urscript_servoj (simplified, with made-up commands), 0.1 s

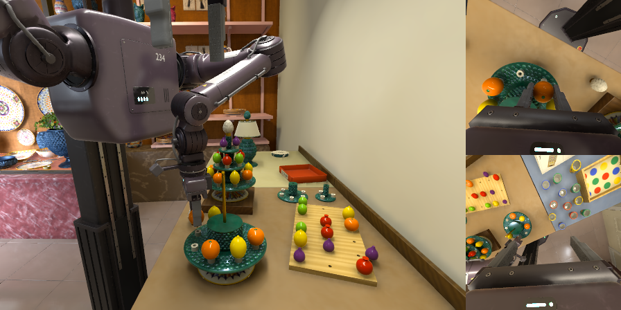R joints -13 146 44 113 -79 56 148, 394 -206 1352, 0 0 -100, 0 -100 0, 110. L joints 97 1 -117 122 -63 -9 70, 245 -12 982, 0 0 -100, -67 74 0, 38. Torso joints 869. Base. Camera 562 -474 1290, -39 89 -25, 92 40 -2
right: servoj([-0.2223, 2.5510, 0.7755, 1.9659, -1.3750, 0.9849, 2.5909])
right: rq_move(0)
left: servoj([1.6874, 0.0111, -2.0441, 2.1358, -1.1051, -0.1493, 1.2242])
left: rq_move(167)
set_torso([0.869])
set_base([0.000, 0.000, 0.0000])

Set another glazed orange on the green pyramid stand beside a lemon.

right: servoj([-0.2210, 2.5498, 0.7758, 1.9676, -1.3755, 0.9849, 2.5912])
left: servoj([1.6570, 0.0039, -2.0774, 2.1102, -1.0850, -0.1826, 1.2024])
left: rq_move(190)
set_base([0.000, 0.000, -0.0001])
